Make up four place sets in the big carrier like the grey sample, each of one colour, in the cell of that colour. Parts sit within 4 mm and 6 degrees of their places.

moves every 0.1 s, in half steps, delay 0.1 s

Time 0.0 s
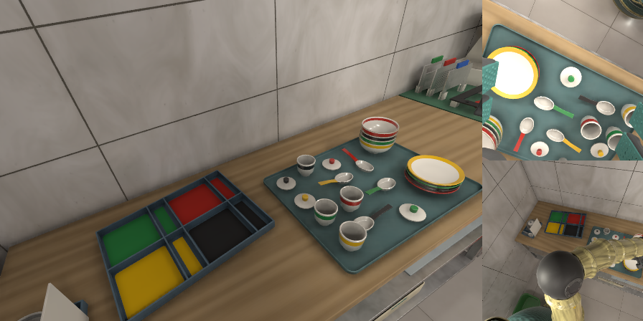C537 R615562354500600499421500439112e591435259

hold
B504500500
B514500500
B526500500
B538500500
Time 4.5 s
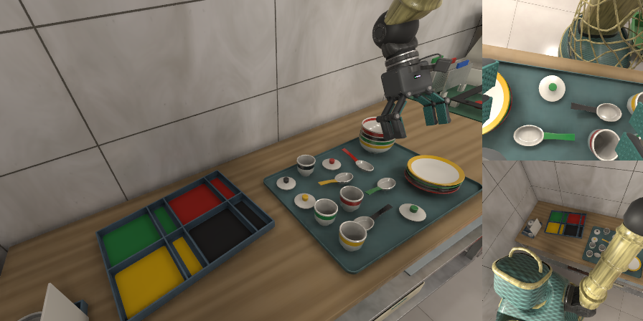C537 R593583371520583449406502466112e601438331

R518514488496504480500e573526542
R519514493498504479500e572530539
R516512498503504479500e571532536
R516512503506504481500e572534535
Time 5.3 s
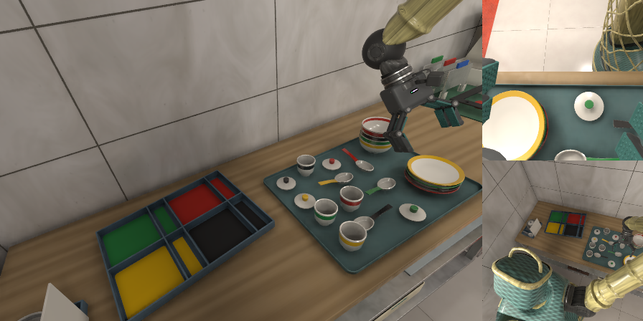C537 R600589371541577452409532472112e633451346

R508510521519506487500e563542522
R505508522520506489500e559542520
R505506524522506490500e558542517
R505504524524508491500e554540516
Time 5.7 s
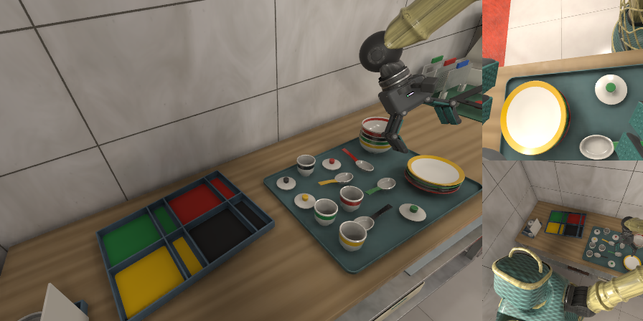C537 R602591377547580462412543482112e647460352

R504504526523508493500e551540514
R502502525522508495500e545538512
R500502524522508495500e542538510
R501500522521508496500e541534507
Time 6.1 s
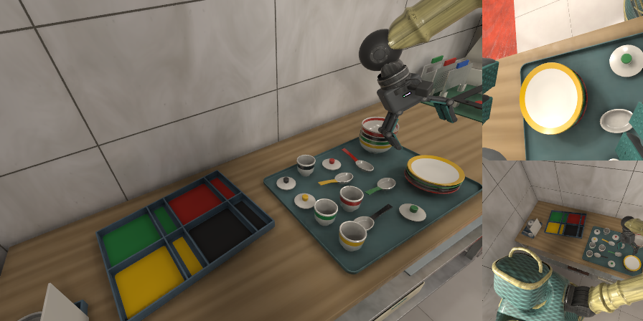C537 R603591383549583473414550496112e658469355

R501500522521508498500e537532506
R500498520519508497500e531528505
R501500518516508498500e526526505
R500500515515506500500e523522504
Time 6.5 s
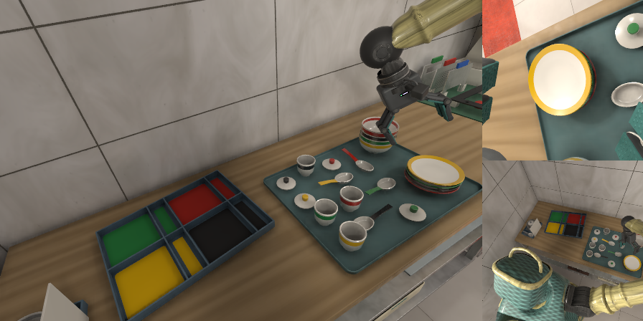C537 R603591388549585482415551510112e666477356

R501498513513504499500e519518502
R500496509509504500500e514516502
R499498506507504499500e510510502
R498500504504502500500
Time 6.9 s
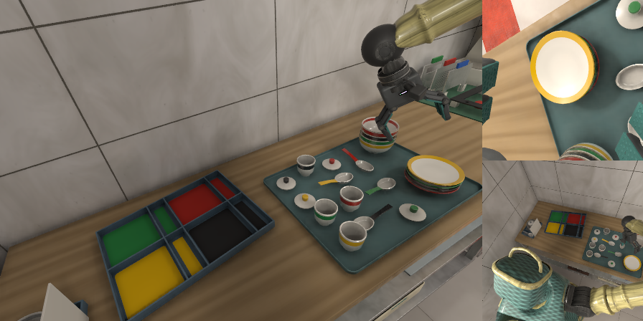C537 R603591390549586488415550518112e671481357

R499500502502500501500
hold
hold
hold
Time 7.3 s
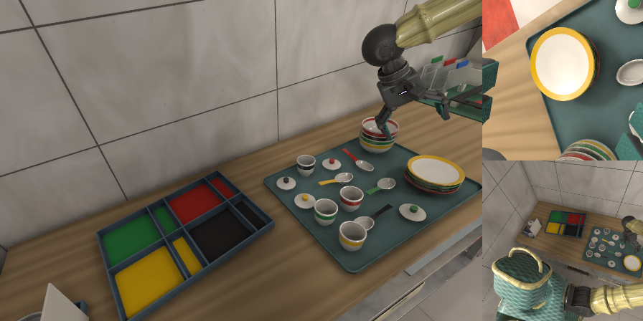C537 R603591391549587489415550519112e671481357

hold
hold
R497498497
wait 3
R500508496500498500460
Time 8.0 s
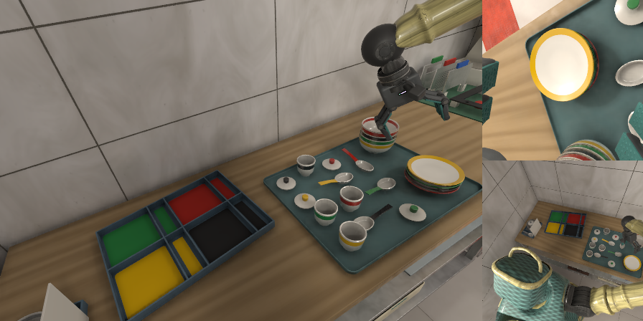C537 R603591391549587489415550519112e671481357

R498522490500496500460
R497548488501490498460e490518517
R499572488501484498460e484528526
R498584490500482500460e478530530
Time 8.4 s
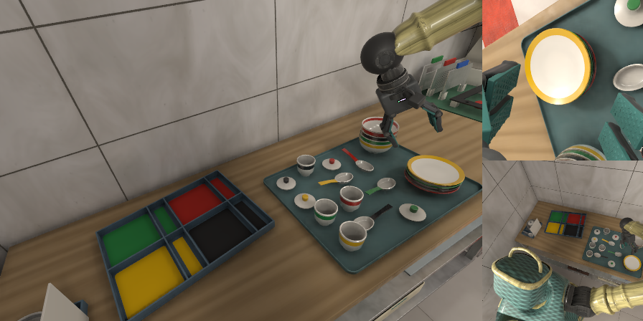C537 R603597389550586491415550515073e670483359

R499582493502484501470e476528529
R499566493502488501500e480524524
R499546493e486518518
R497522497501496503500
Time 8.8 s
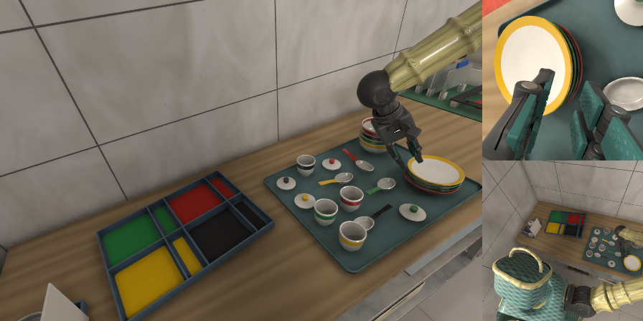C537 R603614388551586497414551505028e664489365

R498506499
hold
hold
R509512500
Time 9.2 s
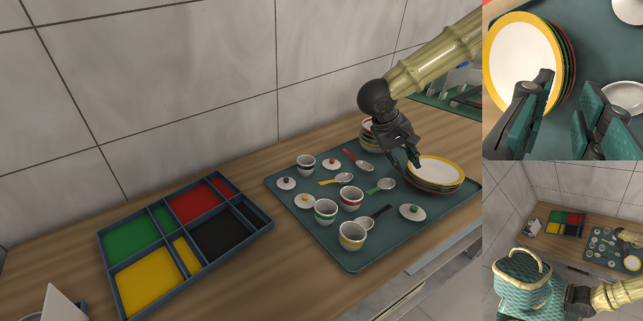C537 R602617387550587498413550504028e663490366

R517526501498502499500
R517528501
R513522499500500500500e512518503
R510516498e513514501
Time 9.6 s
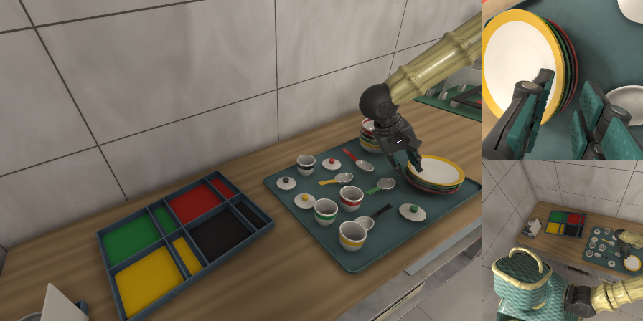C537 R605622388550586497414550504028e664492367

R507510499
hold
R498500499
R499498497500500500472
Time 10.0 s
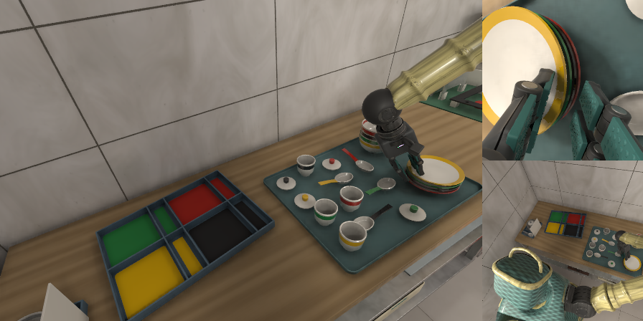C537 R607625388550587497414550504028e665494367

hold
R498500499
hold
R500500500500500500500
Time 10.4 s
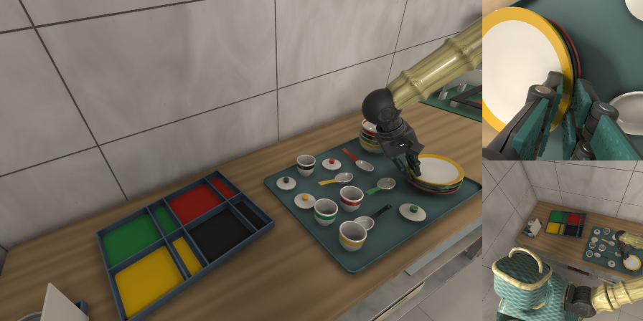C537 R607624387550586497414550504012e665494367

R501490498500500496500
R503480499499500487500
R500470500500500476500e440472512
R496462500499500469500e416468515
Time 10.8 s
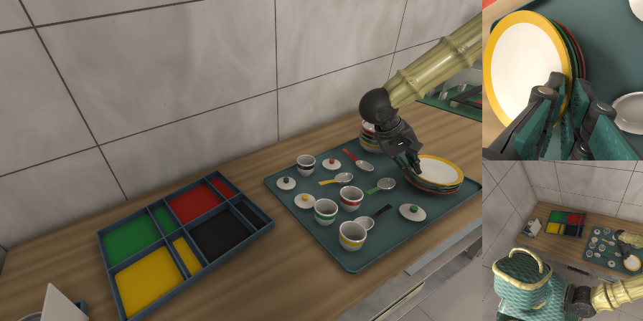C537 R607622387555583497417556504008e660491368

R494458499498500466500e408468514
R494454499498500466500e413470509
R496450498500500471500e431472502
R498452499501500478500e453476497
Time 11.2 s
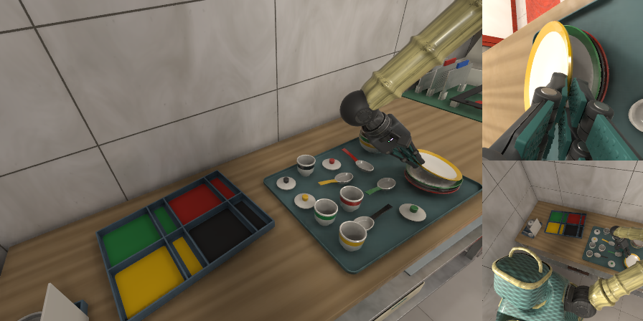C537 R607613387574567496433574503005e642484371

R499468497499500488500
hold
R500498500501500498500
hold
